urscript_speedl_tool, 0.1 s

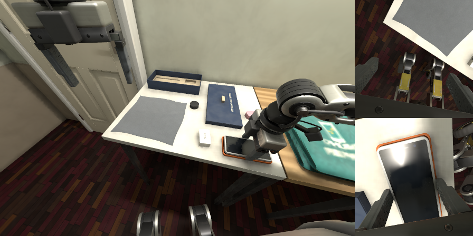R 237 351 207, -1 100 7, -20 7 -98, 70. L -169 127 244, 0 100 0, 99 0 11, 110. Base. Head -6 46. Camera 380, 0 72 70, 100 0 0

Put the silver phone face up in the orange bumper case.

speedl(in_tool([0.006, 0.002, 0.016, -0.28, 0.14, 0.00]), a=5) # right
rq_move(117) # right
speedl(in_tool([0.000, 0.000, 0.000, 0.00, 0.00, 0.00]), a=5) # left
rq_move(0) # left
set_base([0.000, 0.000, 0.00])
set_head([0.00, 0.00])
